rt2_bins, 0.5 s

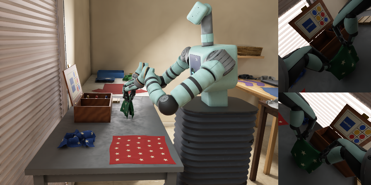R 475 -128 130, -1 21 -98, 98 18 3, 0, tips 12 31 105, 18 42 105, 3 46 105. L 473 -37 130, 0 -21 -98, -99 16 -4, 0, tips 15 -31 105, 19 -43 106, 4 -44 104. Base. Camera 512 1197 478, -7 -97 -24, -100 7 3

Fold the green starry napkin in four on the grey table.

0 165 129 140 128 128 128 255 128 128 128 128 128 128 128 128 128 164 128 140 128 128 128 255 128 128 128 128 128 128 128 128 128 128 128 128
